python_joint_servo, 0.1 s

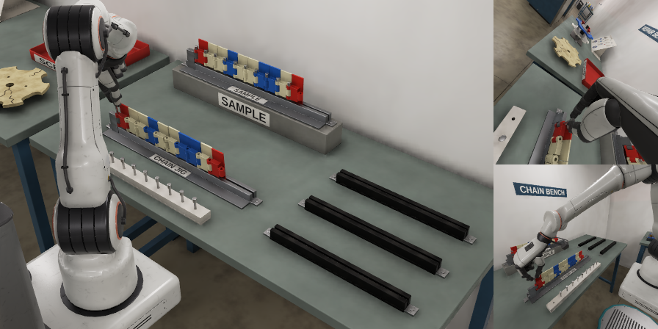R joints -42 19 102 26 30 -75, 506 478 132, 20 -2 -98, 19 98 1, 0, tips 21 50 176, 23 77 178, 9 64 89, -15 61 79, -31 60 72. Torso joints 516. Base. Camera -471 -874 1097, 60 53 -60, 65 -76 -2
arm.servo_j([-0.729, 0.325, 1.787, 0.462, 0.522, -1.310])
arm.gripper.move(0.000)
arm.move_thumb(0.021, 0.050, 0.176)
arm.move_index(0.023, 0.077, 0.178)
arm.move_middle(0.009, 0.064, 0.089)
arm.move_ring(-0.015, 0.061, 0.079)
arm.move_little(-0.031, 0.060, 0.072)
torso.move(0.516)
base.move(0.000, 0.000, 0.000)

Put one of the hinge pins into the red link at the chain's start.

arm.servo_j([-0.716, 0.348, 1.765, 0.483, 0.552, -1.337])
arm.move_thumb(0.022, 0.056, 0.174)
arm.move_index(0.024, 0.070, 0.176)
arm.move_middle(0.009, 0.064, 0.088)
arm.move_little(-0.031, 0.059, 0.072)
